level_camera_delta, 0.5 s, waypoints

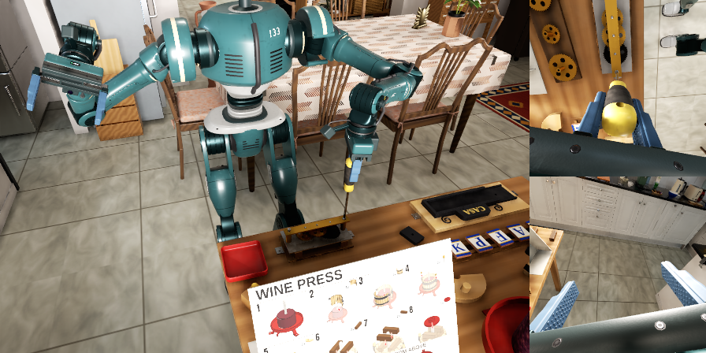R -407 342 665, 8 41 -91, -86 -43 -28, 110. L 222 574 755, -2 100 0, 3 0 100, 32. Base. Camera 816, -1 61 79, 100 1 0

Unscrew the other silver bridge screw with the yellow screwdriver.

R500500500 L500496499500619500468 B500500500
